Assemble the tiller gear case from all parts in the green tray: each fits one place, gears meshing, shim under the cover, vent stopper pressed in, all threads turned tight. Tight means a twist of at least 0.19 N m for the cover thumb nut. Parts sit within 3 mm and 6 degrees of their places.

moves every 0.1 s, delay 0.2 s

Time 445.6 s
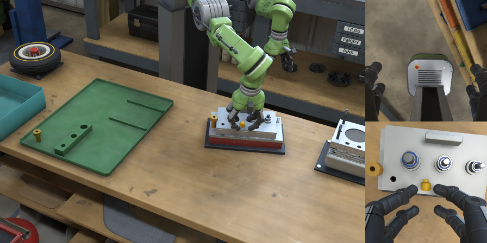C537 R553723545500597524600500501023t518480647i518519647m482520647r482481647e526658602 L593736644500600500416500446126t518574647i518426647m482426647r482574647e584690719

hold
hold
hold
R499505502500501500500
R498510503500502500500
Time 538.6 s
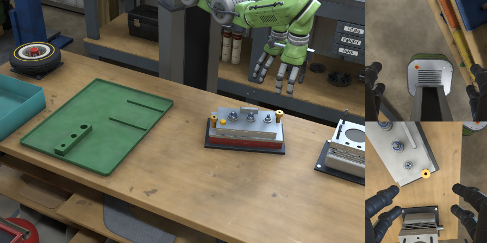C537 R588700563500600500551500586079t518452647i518547647m482547647r482452647e543661621 L593736644500600500416500446126t518574647i518426647m482426647r482574647e584691718

hold
hold
hold
hold
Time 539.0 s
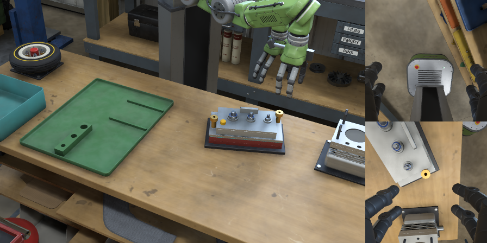C537 R588700563500600500551500586079t518452647i518547647m482548647r482452647e543661621 L593736644500600500416500446126t518574647i518426647m482426647r482574647e584691718

hold
hold
hold
hold
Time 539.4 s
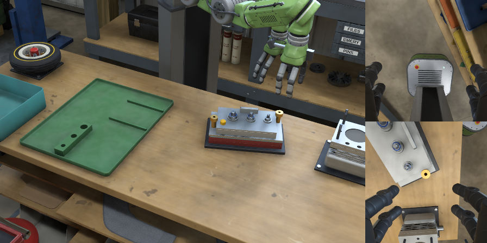C537 R588700563500600500551500586079t518452647i518547647m482548647r482452647e543661621 L593736644500600500416500446126t518574647i518426647m482426647r482574647e584691718

done
